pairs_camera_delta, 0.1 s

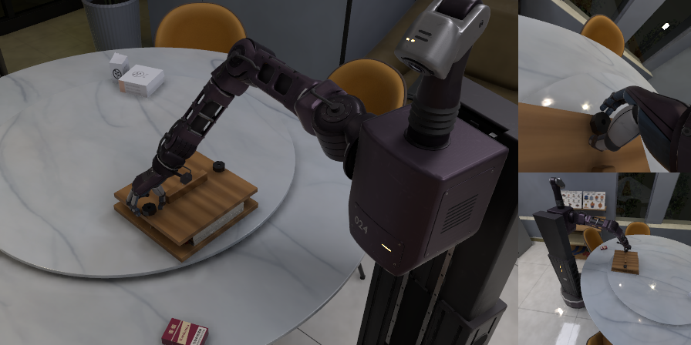R -277 91 1354, -3 77 64, -95 18 -26, 44, tips 12 11 104, 20 68 105, 5 68 105, -8 34 55, -18 33 50. Base. Camera 1020, 2 -77 -63

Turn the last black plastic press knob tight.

position x=+1 y=+0 z=+1 rotation rx=+0.1 ry=-7.8 rz=-7.0 grip=+1 thumb thumb_x=+0 thumb_y=+0 thumb_z=+0 index index_x=+0 index_y=+0 index_z=+0 middle middle_x=+0 middle_y=+0 middle_z=+0 ring ring_x=+0 ring_y=+0 ring_z=+0 little little_x=+0 little_y=+0 little_z=+0 | base forward=+0 left=+0 turn_left=+0.0
